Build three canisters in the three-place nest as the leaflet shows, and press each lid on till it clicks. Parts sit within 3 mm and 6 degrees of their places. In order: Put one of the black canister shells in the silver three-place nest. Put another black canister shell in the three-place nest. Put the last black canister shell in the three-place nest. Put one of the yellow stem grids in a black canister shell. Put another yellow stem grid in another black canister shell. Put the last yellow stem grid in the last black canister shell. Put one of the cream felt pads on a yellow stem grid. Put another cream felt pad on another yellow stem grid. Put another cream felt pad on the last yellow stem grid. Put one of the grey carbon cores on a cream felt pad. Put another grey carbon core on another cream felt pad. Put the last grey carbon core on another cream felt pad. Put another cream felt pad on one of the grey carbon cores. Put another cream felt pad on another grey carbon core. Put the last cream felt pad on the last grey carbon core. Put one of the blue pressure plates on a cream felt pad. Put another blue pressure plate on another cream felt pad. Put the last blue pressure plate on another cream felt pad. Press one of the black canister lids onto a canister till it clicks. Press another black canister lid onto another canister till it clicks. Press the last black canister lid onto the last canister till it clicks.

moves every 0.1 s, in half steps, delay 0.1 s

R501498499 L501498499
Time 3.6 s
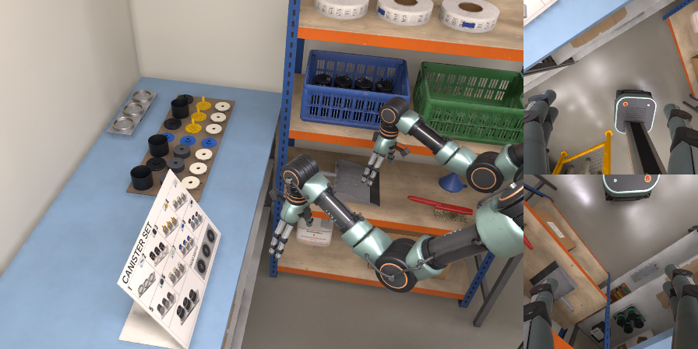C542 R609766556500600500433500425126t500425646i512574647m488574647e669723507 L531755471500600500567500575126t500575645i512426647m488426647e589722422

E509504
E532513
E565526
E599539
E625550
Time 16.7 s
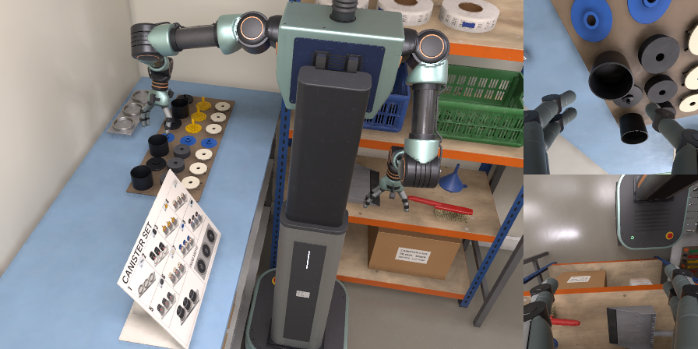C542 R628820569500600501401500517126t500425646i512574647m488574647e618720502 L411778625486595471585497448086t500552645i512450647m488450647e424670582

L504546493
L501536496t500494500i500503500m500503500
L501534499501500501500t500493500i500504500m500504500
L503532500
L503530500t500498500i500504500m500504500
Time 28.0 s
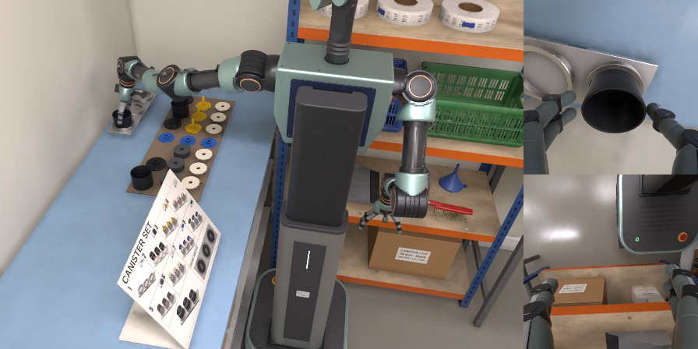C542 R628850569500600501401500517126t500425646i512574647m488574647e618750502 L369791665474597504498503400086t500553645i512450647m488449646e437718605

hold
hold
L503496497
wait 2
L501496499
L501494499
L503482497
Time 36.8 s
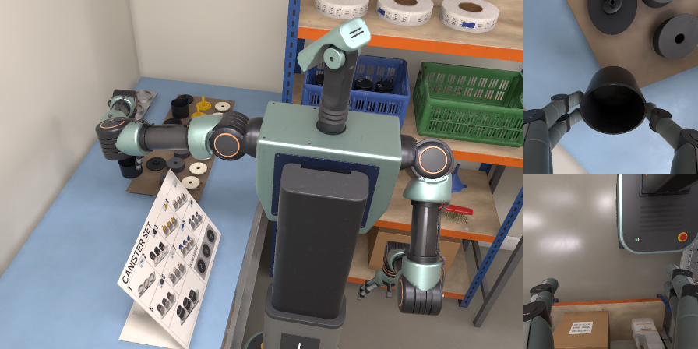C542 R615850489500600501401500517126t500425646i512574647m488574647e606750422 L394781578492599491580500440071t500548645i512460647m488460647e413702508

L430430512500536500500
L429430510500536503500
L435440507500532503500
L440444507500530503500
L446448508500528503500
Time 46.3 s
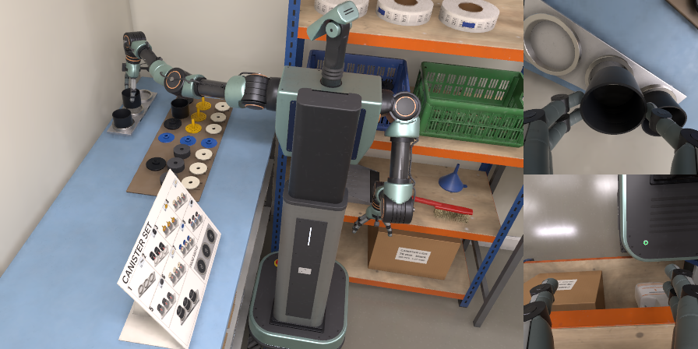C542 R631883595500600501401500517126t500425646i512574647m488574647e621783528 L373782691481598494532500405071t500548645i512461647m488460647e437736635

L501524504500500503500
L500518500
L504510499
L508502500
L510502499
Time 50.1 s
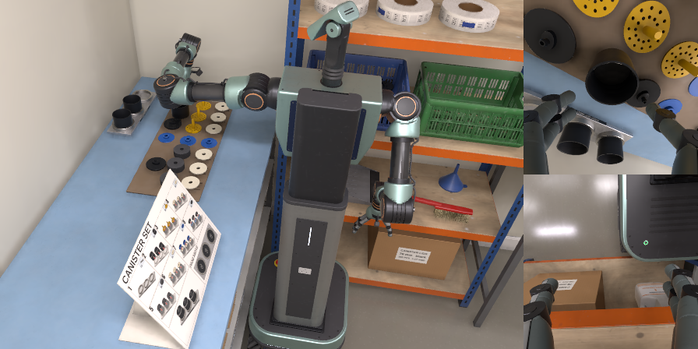C542 R631883595500600501401500517126t500425646i512574647m488574647e621783528 L423784689471595488538500408087t500552645i512449647m488449647e429734618

hold
hold
L501498499
L500510500
L501522501t500495500i500503500m500504500
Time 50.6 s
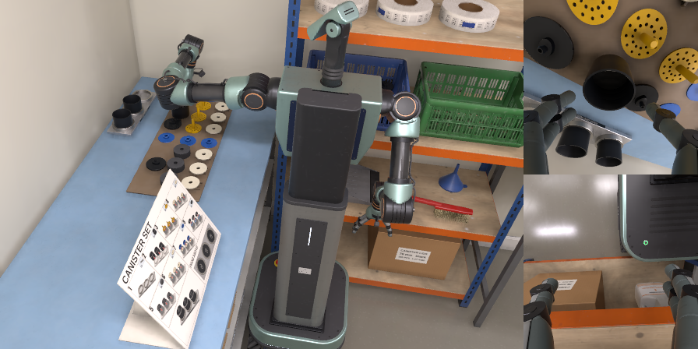C542 R631883595500600501401500517126t500425646i512574647m488574647e621783528 L424784689471595488538500408087t500552645i512449647m488449647e429735618

L501532501i500504500m500505500
L501534501t500495500m500505500
L501528499i500504500m500505500
L501516499i500504500m500505500
L503506497t500499500i500504500m500505500
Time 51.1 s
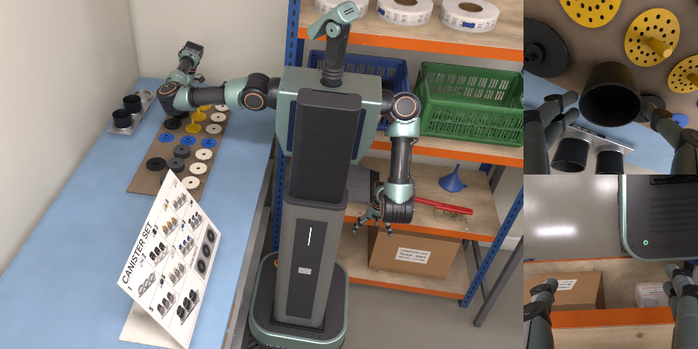C542 R631883595500600500401500517126t500425646i512574647m488574647e621783528 L424792690471595488538500408078t500548645i512452647m488453647e431742618

L503500497t500498500i500504500m500505500
Lt500497500i500505500m500501500
Lt500496500m500499500
L501498499t500499500i500500499m500501500
Lt500496500i500503500m500504500
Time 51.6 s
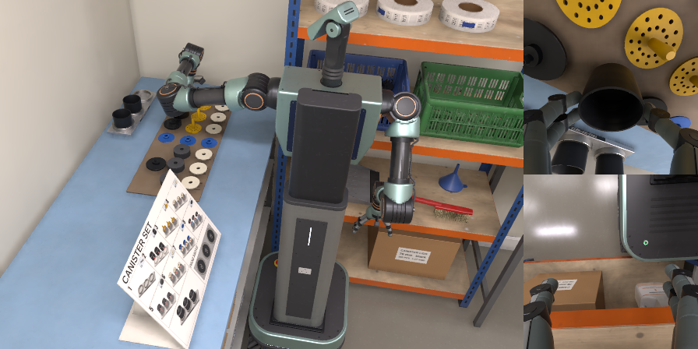C542 R631883595500600500401500517126t500425646i512574647m488574647e621783528 L424794690471595488538500408072t500546645i512457647m488457647e431742618

L501496499
L496484501500504500500i500504500m500505500
L489470505500508500500t500495500i500504500
L473464515500520500500
L458466526501532501500
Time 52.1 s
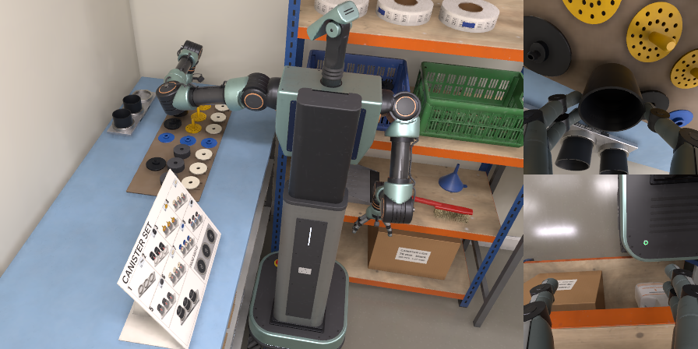C542 R631883595500600500401500517126t500425646i512574647m488574647e621783528 L422790691471595489534500406071t500546646i512457647m488459647e431741618

L449472530501538501500
L446476533501538501500
L446478533501538501500
L447478532500540500500
L447480532499540501500
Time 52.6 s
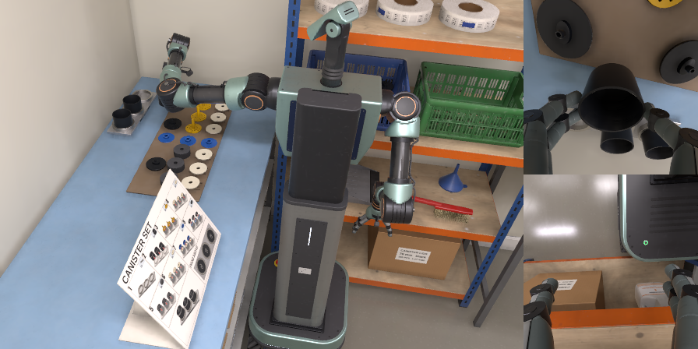C542 R631883595500600501401500517126t500425646i512574647m488574647e621783528 L408784699469595500501500400070t500545646i512457647m488459647e431739621

L447482532500538503500
L446484533501540501500
L444482532501540501500
L446484533501540501500
L446486533503538503500
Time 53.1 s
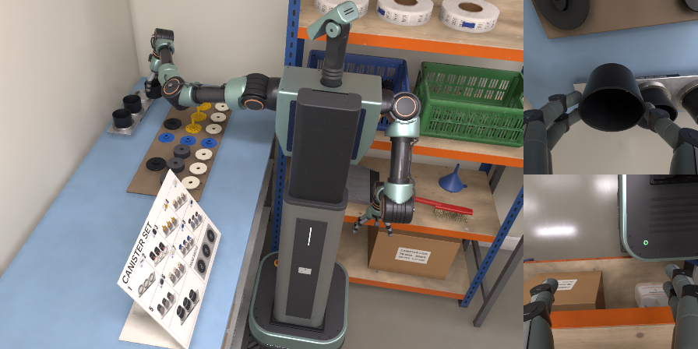C542 R631883595500600501401500517126t500425646i512574647m488574647e621783528 L393780708471595511465500406070t500545646i512457647m488459647e435742628

L446486533501538504500
L446488530500538503500
L454494527501534501500
L466500522501526501500
L481500512500516503500
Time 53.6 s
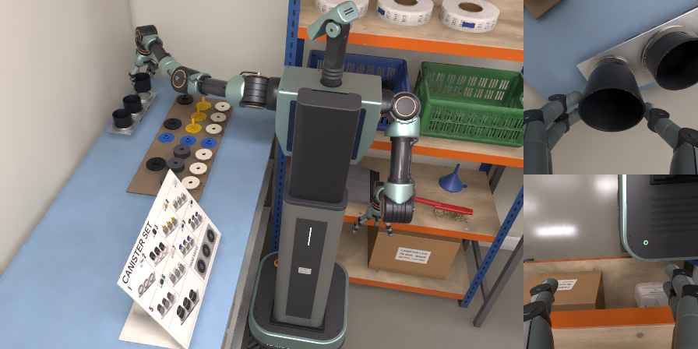C542 R631883595500600500401500517126t500425646i512574647m488574647e621783528 L380779717476595520437501422070t500545646i512457647m488459647e442738642

hold
hold
hold
hold
hold
R501504499 L501500496
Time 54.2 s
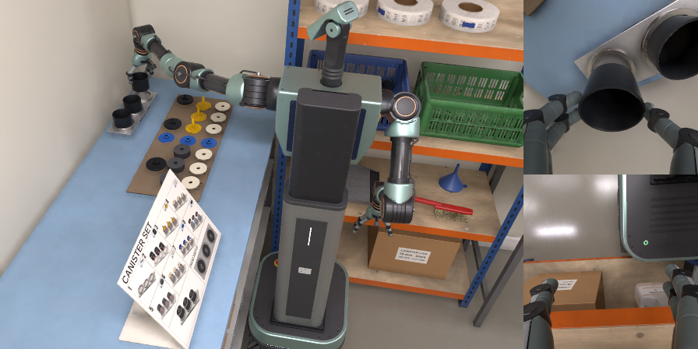C542 R631883595500600500401500517126t500425646i512574647m488574647e621783528 L378779718476595521433500425070t500545646i512457647m488459647e444734646

R501516499e499518501 L501512496e497520497
R500530500e499532499 L501526496e499532499
R500532500e499536499 L503530497e500536500
R501522499e499524499 L501518499e500524500
hold
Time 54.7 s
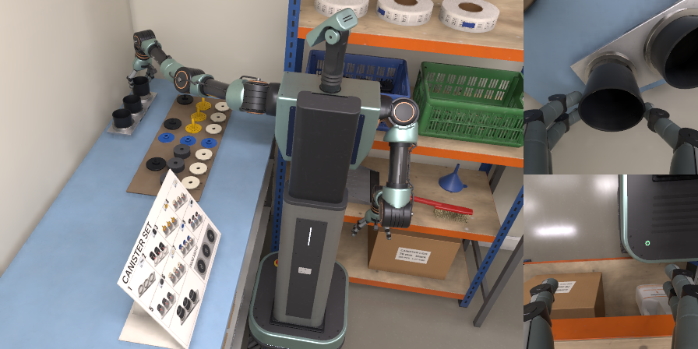C542 R631889595500600501401500517126t500425646i512574647m488574647e621788528 L378784718476595521434500425070t500545646i512457647m488459647e444739646

hold
hold
hold
hold
L500502497506498506500
L503504497510500510500
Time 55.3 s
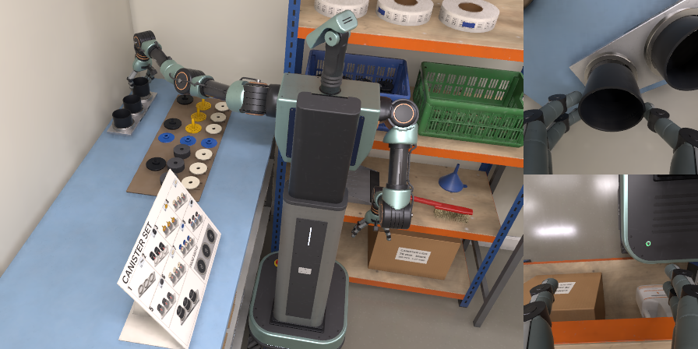C542 R631890595500600500401500517126t500425646i512574647m488574647e621790528 L378785718476595521434500425070t500545646i512457647m488459647e444741646

L507508496507502507500
L507508496503500503500
L507506496
L509502494
L506504494
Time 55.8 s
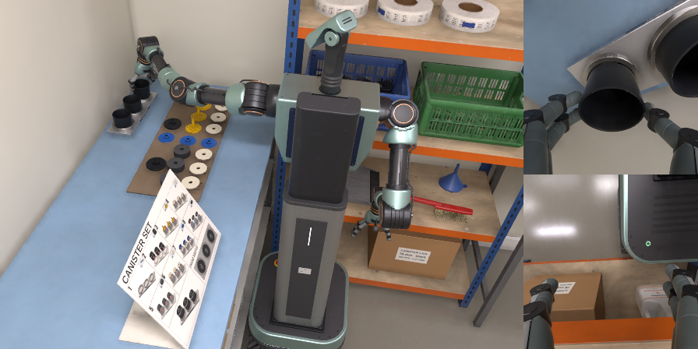C542 R631890595500600500401500517126t500425646i512574647m488574647e621790528 L379788718471592525434500425070t500545646i512457647m488459647e440747638

L501506496
L497508500497500494500
L491508503492500491500
L494508506490500490500t500497500i500503500m500503500
L503504503t500499500i500501500m500501500
